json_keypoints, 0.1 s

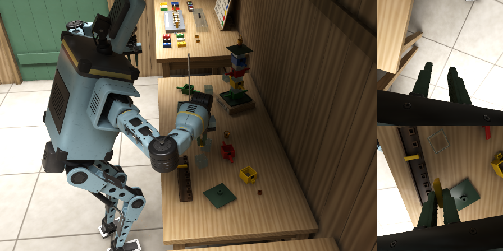R 351 -400 972, 0 0 -100, 94 -34 0, 11. L 351 399 971, 0 -1 -100, -97 26 0, 27. Base. Camera -232 -1412 1968, 36 70 -61, 88 -47 -1
{"right": {"points": [351.2, -400.1, 1092.3, 336.3, -394.4, 972.4, 365.2, -405.0, 972.2]}, "left": {"points": [350.3, 399.5, 1090.7, 327.9, 404.6, 970.6, 373.1, 392.6, 970.8]}, "base": [0.0, 0.0, 0.000]}

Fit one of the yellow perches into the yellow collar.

{"right": {"points": [350.2, -401.1, 1092.3, 340.6, -397.0, 972.3, 359.4, -403.9, 972.2]}, "left": {"points": [349.7, 398.4, 1091.3, 327.3, 403.8, 971.2, 372.5, 391.8, 971.3]}, "base": [4.2, 5.2, 0.036]}
